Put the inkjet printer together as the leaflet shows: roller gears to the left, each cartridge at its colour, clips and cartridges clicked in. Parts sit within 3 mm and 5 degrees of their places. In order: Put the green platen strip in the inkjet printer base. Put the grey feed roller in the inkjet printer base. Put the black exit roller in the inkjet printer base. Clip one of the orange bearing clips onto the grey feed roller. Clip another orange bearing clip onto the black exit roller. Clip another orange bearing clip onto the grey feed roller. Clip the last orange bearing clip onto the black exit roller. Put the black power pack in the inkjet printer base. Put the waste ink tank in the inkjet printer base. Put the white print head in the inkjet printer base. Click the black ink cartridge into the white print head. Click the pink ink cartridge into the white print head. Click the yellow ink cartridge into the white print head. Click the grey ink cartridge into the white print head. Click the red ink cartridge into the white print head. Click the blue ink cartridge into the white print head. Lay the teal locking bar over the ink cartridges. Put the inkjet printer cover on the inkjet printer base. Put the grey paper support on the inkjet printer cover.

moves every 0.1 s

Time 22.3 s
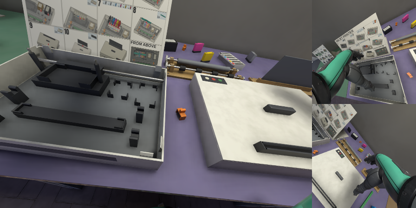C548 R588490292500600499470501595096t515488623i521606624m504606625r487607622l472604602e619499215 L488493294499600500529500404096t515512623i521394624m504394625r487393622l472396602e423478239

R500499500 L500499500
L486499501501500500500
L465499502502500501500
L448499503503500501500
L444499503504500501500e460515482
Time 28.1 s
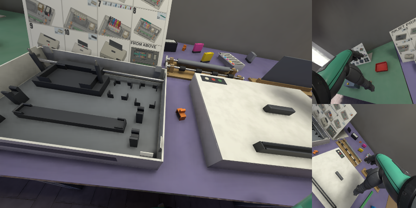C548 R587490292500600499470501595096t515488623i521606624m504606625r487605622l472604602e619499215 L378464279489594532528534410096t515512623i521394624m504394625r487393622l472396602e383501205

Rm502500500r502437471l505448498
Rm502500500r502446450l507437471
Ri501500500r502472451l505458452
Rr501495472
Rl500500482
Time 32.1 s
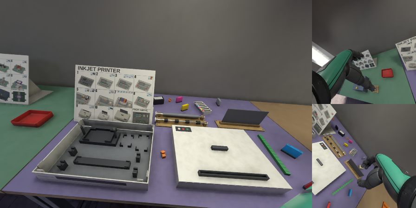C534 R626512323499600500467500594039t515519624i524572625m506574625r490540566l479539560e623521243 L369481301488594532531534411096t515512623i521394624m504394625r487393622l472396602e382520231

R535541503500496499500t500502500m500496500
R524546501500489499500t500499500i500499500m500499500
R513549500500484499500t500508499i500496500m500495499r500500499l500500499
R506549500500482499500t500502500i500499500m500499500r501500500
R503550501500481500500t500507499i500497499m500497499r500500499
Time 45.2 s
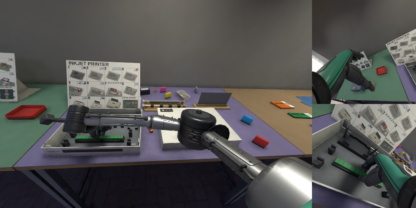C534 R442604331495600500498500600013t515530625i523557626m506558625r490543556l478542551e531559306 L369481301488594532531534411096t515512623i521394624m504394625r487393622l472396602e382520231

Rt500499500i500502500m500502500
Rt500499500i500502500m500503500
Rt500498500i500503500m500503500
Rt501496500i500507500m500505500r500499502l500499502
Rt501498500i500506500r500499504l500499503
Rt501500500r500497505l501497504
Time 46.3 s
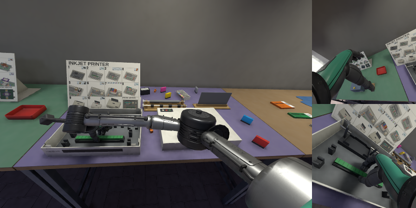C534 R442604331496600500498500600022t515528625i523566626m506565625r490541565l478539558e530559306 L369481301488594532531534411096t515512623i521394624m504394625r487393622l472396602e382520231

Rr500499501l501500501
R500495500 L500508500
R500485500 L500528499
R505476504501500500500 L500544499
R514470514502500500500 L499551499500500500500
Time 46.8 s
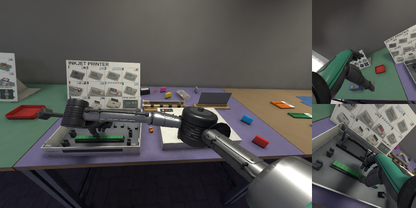C534 R443598332495600501498499600022t515528625i523566626m506565625r490540566l479539559e531557307 L369494301488594532531534411096t515512623i521394624m504394625r487393622l472396602e379529227

R524472525503499500500t500495500i500504500m500505500 L500551499
R533480534503499499500t500493500i500507500m500507500e531489509 L501550499
R537489537503499499500e534492508 L501545499500500500500
R538493539503500500500 L500535499e496513466
R537496539503500500500 L500522500e498505476
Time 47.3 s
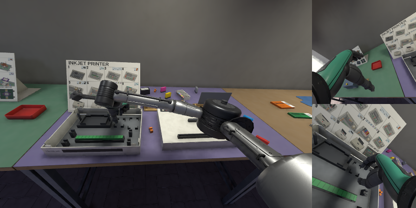C534 R461590350496600506497494600036t515522625i523572626m506572625r490540566l479539559e546552311 L369517301487594532530534411096t515512623i521394624m504394625r487393622l472396602e374543210

R537497539504500500500 L500508500
R538499539504499499500
R538500539503499499500
R538499539503500500500
R538499539504500500500e526498497
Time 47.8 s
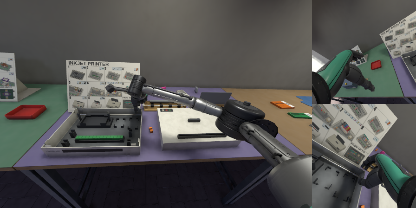C534 R480590371497599512496488599036t515522625i523573626m506572625r490540566l479539559e561552311 L369519301488594532530534411096t515512623i521394624m504394625r487393622l472396602e374543207

R538499539504499500500e523495497
R537498539504499500500
R537498538504499500500
R538500538504500500500
R538500539503500500500
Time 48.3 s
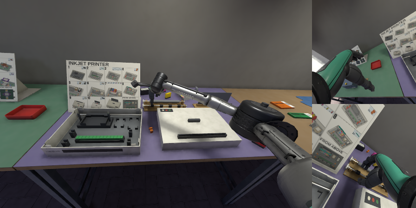C534 R497590390497598518494482598036t515521625i523573626m506572625r490540566l479539559e571551309 L369519301488594532530534411096t515512623i521394624m504394625r487393622l472396602e374543207

R538501539503500500500
R537502539504499500500
R537506538504499500500e503500499
R531510532504500500500
R520514520503500500500
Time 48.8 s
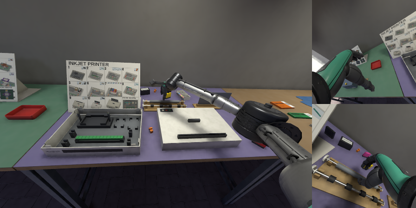C534 R517594410497597523493476597036t515521625i523573626m506572625r490540566l479539559e573551308 L369519301488594532530534411096t515512623i521394624m504394625r487393622l472396602e374543207

R508514509
R502508502
hold
hold
hold
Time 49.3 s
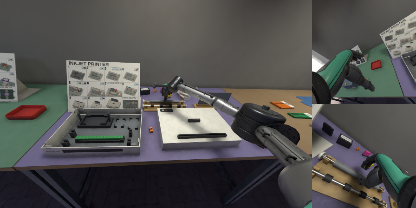C534 R518597412497597524493476597036t515521625i523573626m506572625r490540566l479539559e573553308 L369519301488594532531534411096t515512623i521394624m504394625r487393622l472396602e374543207

R499511500
R498523501
R499522501
R500511500
R500503499
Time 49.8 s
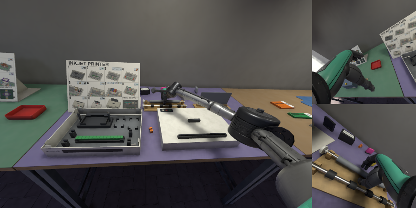C534 R518605412497597524493476597036t515521625i523573626m506572625r490540566l479539559e572556308 L369519301488594532531534411096t515512623i521394624m504394625r487393622l472396602e374543207

hold
hold
Rt500504500i500496500m500498500
Rt500506500i500494500m500495500
Rt500506500
Rt500505500i500494500m500495500
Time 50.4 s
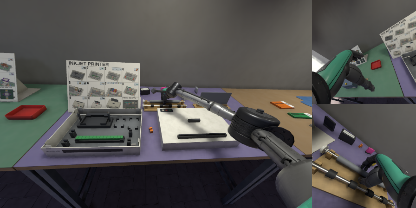C534 R518605412497597524493476597026t515526625i523568626m506568625r490540566l479539559e572556308 L369519301488594532530534411096t515512623i521394624m504394625r487393622l472396602e374543207

Rt500505500i500494500m500495500
Rt500505500i500494500m500495500
Rt500504500i500499500m500495500
Rt500505500m500501500
Rt500510497i499493498m500496498r500500499
Rt502519493i499487496m500491496r500500497l500500498
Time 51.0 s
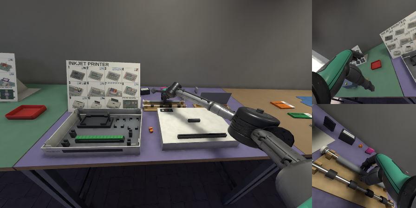C534 R518605412497597524493476597017t515532625i524564626m506564625r490540566l479539559e572556308 L369519301488594532530534411096t515512623i521394624m504394625r487393622l472396602e374544207

Rt503527488i498482494m499485494
Rr500500497l501500497
Rr500500497
Rt503527489l501500498
Rr500500497l500500498
R500496500
R500487500r500501497l500500498
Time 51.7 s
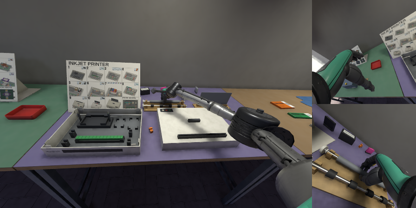C534 R518605412497597524493476597014t515533624i524561626m506562625r490540560l479539554e572556308 L369519301488594532531534411096t515512623i521394624m504394625r487393622l472396602e374543207

R500474500
R500458499498501500500r500501498l500501498e502482503
R500445499496501500500
R499439497495500500500
R498440493495500499500r499501499l500501499
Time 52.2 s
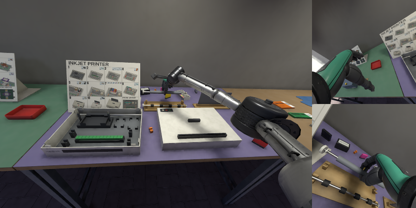C534 R518584411497598520494480598014t515533624i524561626m506562625r490541557l479540552e572547309 L369519301488594532530534411096t515512623i521394624m504394625r487393622l472396602e374543207

R496443486494500499500
R493446478494500500500e500477501
R490454468495500500500r500502499l500501499e506481499
R488462459495500499500e510486497
R485474451494500499500e512491496
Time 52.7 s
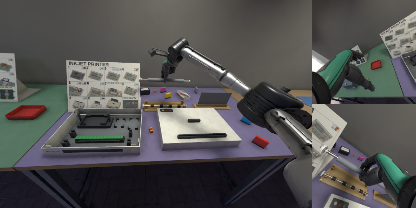C534 R514559398498599511493489599014t515533624i524561626m506562625r490543556l478542551e573537309 L369519301488594532530534411096t515512623i521394624m504394625r487393622l472396602e374544207

R484483448494500500500
R483492446494501500500
R482497445494501500500
R481499445493500499500
R479500446493500499500
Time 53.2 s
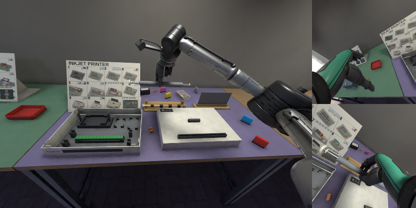C534 R506555373498600503494497600014t515533624i524561626m506562625r490543556l478542551e578536307 L369519301488594532530534411096t515512623i521394624m504394625r487393622l472396602e374543207

R473500448493500500500e492497503
R468500452494500500500e485495505
R462499457494500499500e474495508
R456499462494500499500e465495509
R450500470494500500500
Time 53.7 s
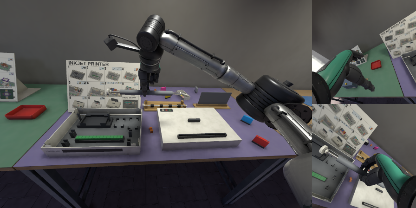C534 R488555346499600492494508599014t515533624i524561626m506562625r490543556l478542551e568534310 L369519301488594532530534411096t515512623i521394624m504394625r487393622l472396602e374543207

R446499478494500500500
R444500485494500500500
R443502491494500500500
R444508494495500500500e447495495
R446517496495500500500e453491491
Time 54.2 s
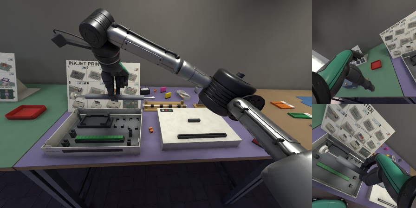C534 R459557338500598481494519598014t515533624i524561626m506562625r490543556l478542551e541531311 L369519301488594532531534411096t515512623i521394624m504394625r487393622l472396602e374543207

R453528497495500500500e458499491
R461537499496500500500e466511491
R472548500496500500500e476522494
R482552501496501501500e485525496
R491557501495501501500e493529498
